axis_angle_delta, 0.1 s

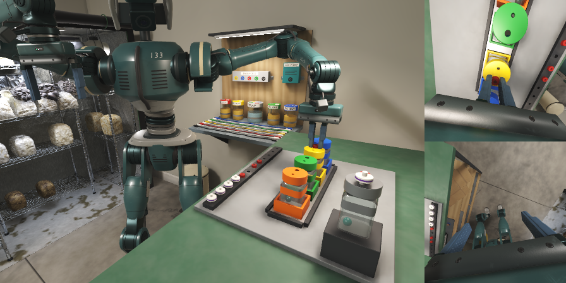R 397 -126 315, 0 0 -100, 0 -100 0, 110. L 292 567 134, 1 0 -100, -54 -84 0, 16. Base. Camera 973 294 390, -94 -6 -34, -5 100 -3

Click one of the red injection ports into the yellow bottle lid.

right position: 0.1 0.2 0.1; rotation: -0.91 0.39 0.13 0.1
left position: 0.0 0.0 0.4; rotation: -0.46 -0.28 -0.84 0.4; gripper: 0.9
base: 0.0 0.0 0.0
